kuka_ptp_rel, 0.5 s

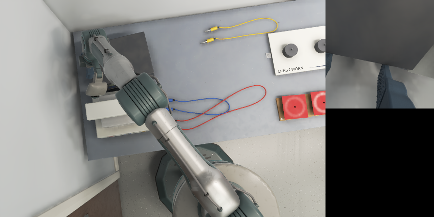R joints -26 75 60 29 52 -87, 609 392 1022, -20 32 -93, -98 -9 18, 75. Torso joints 495. Base. Camera 270 154 2311, 11 -2 -99, -21 -98 -1

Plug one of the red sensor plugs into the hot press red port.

PTP_REL {A1 1.39, A2 -1.31, A3 2.97, A4 0.92, A5 -0.21, A6 -5.20}
SET_base({forward 0.1, left -0.3, turn_left -0.12})
